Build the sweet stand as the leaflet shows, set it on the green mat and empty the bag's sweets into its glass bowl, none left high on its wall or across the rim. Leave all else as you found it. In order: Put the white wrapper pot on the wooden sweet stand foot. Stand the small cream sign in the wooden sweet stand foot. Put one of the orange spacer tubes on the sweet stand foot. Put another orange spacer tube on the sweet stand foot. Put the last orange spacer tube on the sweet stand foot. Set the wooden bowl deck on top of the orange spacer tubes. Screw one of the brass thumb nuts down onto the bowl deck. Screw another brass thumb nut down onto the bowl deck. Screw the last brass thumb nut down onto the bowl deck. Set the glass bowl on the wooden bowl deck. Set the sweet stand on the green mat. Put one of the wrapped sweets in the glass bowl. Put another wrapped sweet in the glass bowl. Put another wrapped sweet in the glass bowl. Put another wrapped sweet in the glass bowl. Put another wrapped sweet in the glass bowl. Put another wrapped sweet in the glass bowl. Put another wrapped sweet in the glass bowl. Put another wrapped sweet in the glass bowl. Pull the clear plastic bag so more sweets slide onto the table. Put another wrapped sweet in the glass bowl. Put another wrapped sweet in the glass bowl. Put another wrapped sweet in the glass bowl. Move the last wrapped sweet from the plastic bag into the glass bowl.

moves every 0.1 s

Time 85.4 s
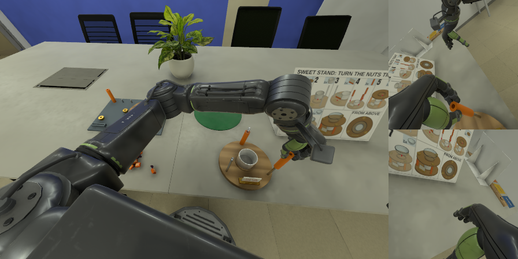C550 R642601278500600500576500564096t515488623i521606624m504606625r487607622l472604602e620583192 L568587300502600502400502496012t515467624i524441625m507440625r490457556l478458551e477563330 E520550

L499529499
L498528499
L498525500
L498522500
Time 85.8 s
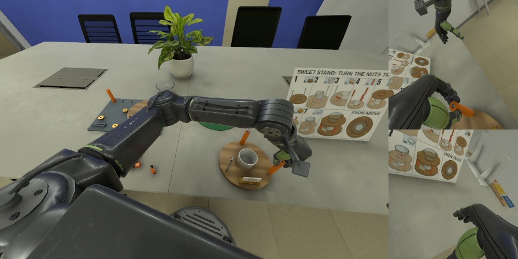C550 R641601278500600500576500564096t515488623i521606624m504606625r487607622l472604602e620583192 L567601300503600502400503496012t515467624i524441625m507439625r490457556l478458551e475571330 E520550

L498516500
L498510500
L498505500
hold
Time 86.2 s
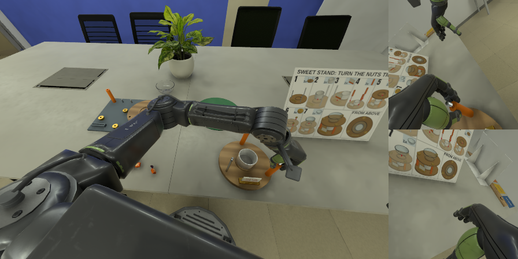C550 R641601278500600500576500564096t515488623i521606624m504606625r487607622l472604602e620583192 L567605300503600502400503496012t514466624i524441625m507439625r490457556l478458551e474574329 E520550

Lt502484495i499507498
hold
hold
Re498509503
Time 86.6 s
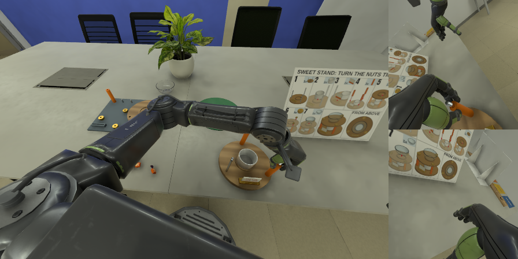C550 R641601278500600500576500564096t515488623i521606624m504606625r487607622l472604602e620583192 L567605300503600502400503496011t515466624i524440625m507439625r490457556l478458551e474574329 E520550

R499499499e496517507 Le502496501
Re495519509
R499499500
hold
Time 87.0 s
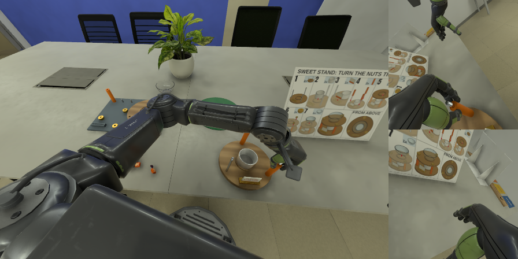C550 R642600278500600500576500564096t515488623i521606624m504606625r487607622l472604602e619588195 L567605300502600502400503496011t515466624i524440625m507439625r490457556l478458551e474573330 E520550

hold
Lt501485495
Lt500493498i499504499m499505498
Lt500501500i500499500m500499500
Lt500502500i500498500m500498500
Lt500504500i500496500m501496500
